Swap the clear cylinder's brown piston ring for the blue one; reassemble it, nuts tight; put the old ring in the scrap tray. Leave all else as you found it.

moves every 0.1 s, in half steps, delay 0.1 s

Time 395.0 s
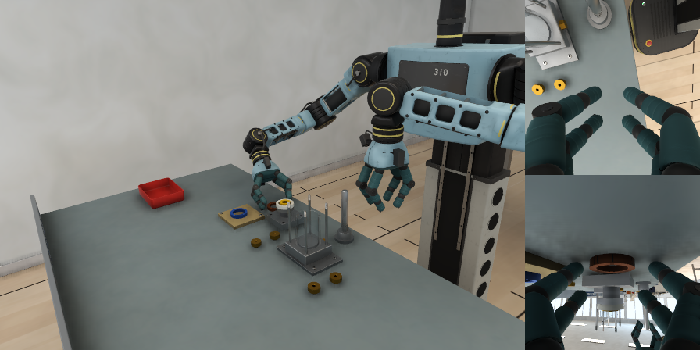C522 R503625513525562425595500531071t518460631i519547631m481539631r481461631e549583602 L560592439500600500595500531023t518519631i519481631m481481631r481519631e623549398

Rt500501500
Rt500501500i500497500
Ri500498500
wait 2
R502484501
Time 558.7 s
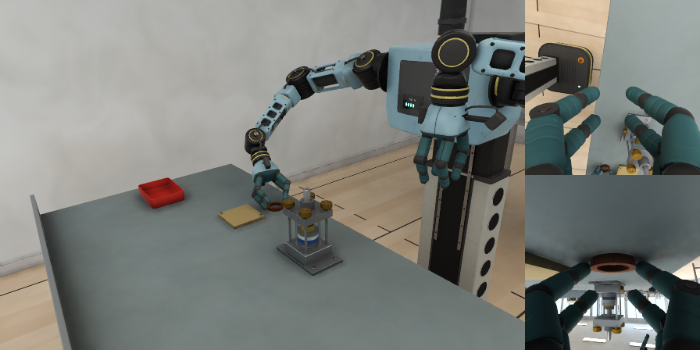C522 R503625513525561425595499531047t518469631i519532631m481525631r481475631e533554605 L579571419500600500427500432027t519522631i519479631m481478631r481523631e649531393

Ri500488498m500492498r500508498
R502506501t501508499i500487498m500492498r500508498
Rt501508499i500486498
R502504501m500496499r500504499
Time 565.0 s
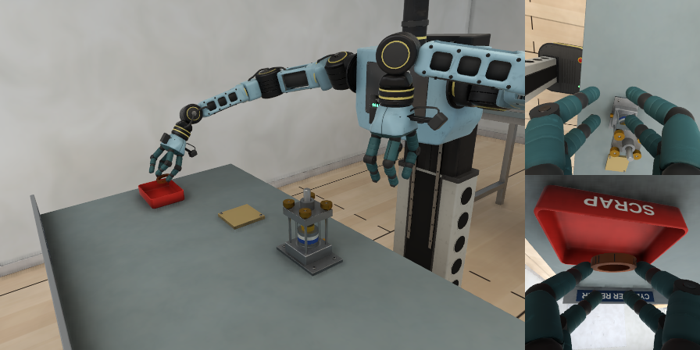C522 R409611545452575454568499427044t519471631i519532631m481520629r481480629e505552602 L558571424500600500426500432027t519522631i519479631m481478631r481523631e628531398

R493558492t500507499i503488498m500497500r500503500
R499550497i503487498m500496500r500504500
R502538501t499506499i503490498m500499500r500501500
R502528501t500505499i503492499m500502501r500498501
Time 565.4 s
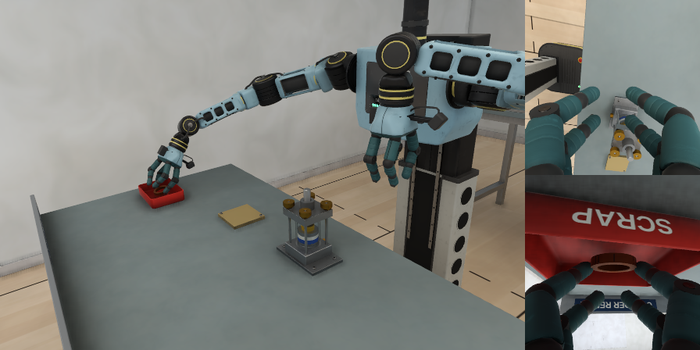C522 R407621544452575454568499427044t519471631i519531631m481517629r481483629e503557596 L558571424500600500426500432027t519522631i519479631m481478631r481523631e629531398

Ri503492499
Rt500503499i502495499m500502500r500498500
Rt500501500i500499500m500499500r500501500
Rt500498500i500501500m500500499r500500499
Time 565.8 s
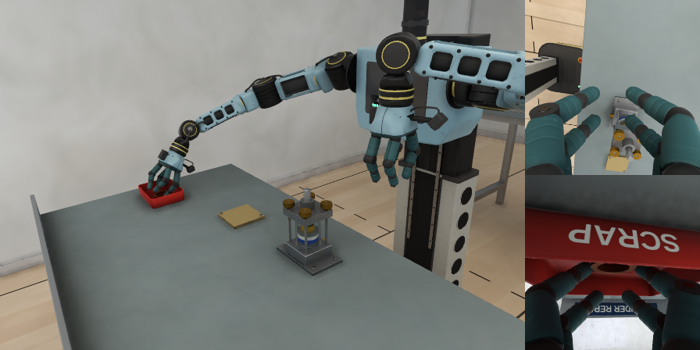C522 R407624544451574454568500427045t519471631i519532631m481519630r481481630e502559594 L558571424500600500426500432027t519522631i519479631m481478631r481523631e629531398

Rt500496500i500503500m500502500r500498500
Rt500493500i500506500m500508500r500492500
Rt500491500i500509500m500516501r500484501
Rt500496500i500504500m500515501r500485501
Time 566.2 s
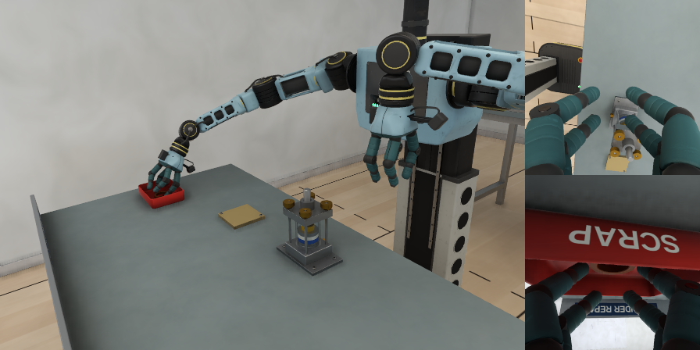C522 R407624544451575454568500427054t518466631i519536631m481522630r481478630e502559594 L558571424500600500426500432027t519522631i519479631m481478631r481523631e629531398

Ri500499500m500512501r500489501
Ri500497500r500494501
hold
Rr500498500
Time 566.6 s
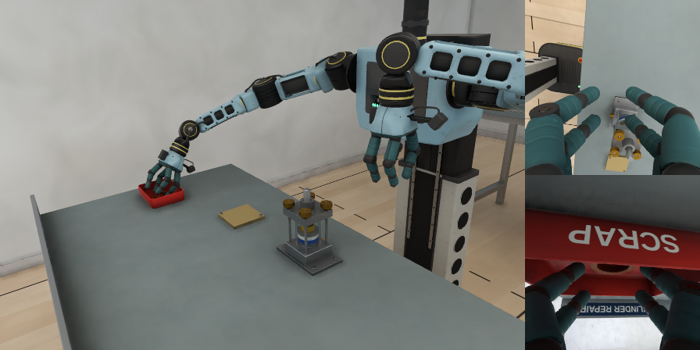C522 R407624544451575454568500427058t518463631i519537631m481536631r481464631e502559594 L558571424500600500426500432027t519522631i519479631m481478631r481523631e628531398

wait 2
R503484499
R504466500
R504442502
R507422503499500502500
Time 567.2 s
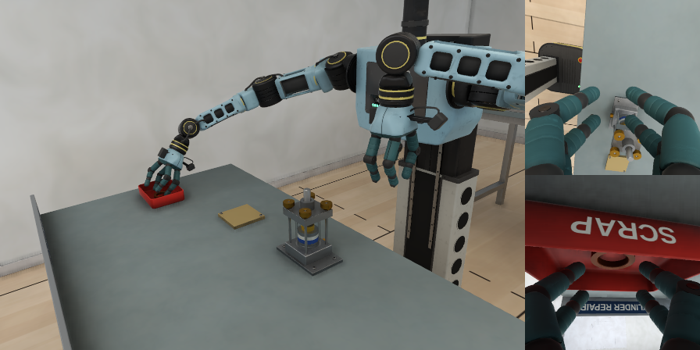C522 R407621544451575454568500427058t518463631i519537631m481536631r481464631e503558595 L558571424500600500426500432027t519522631i519479631m481478631r481523631e628531398

R517410515
R529402523
R541398535
R549394541
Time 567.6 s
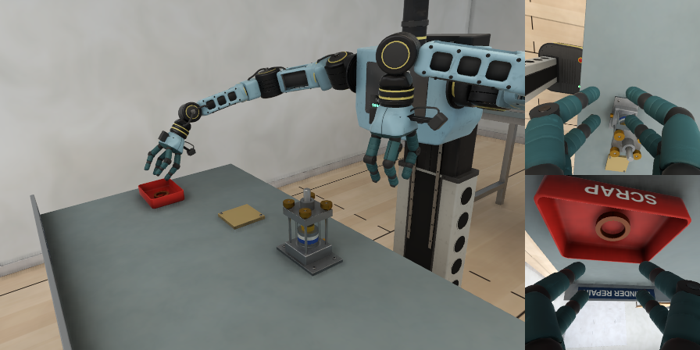C522 R410606546451574455568500427057t518463631i519537631m481536631r481464631e505552602 L558571424500600500426500432027t519522631i519479631m481478631r481523631e628531398

R550396544
R549404541
R540422532
R531444524
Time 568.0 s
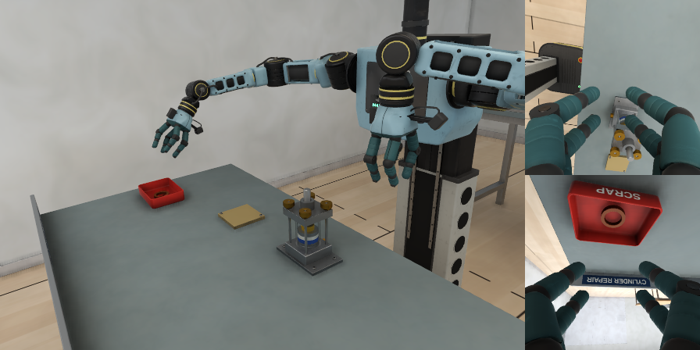C522 R417590553450574455568500427057t518463631i519537631m481536631r481464631e512545612 L558571424500600500426500432027t519522631i519479631m481478631r481523631e628531398

R520466514
R510482507
hold
hold
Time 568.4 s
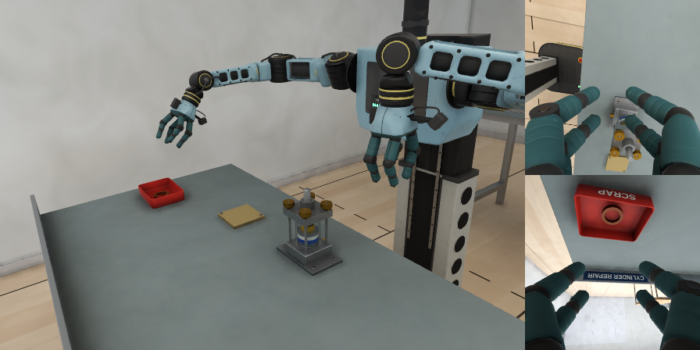C522 R420585556451574454568500427057t518463631i519537631m481536631r481464631e516542615 L558571424500600500426500432027t519522631i519479631m481478631r481523631e628531398

hold
hold
hold
hold
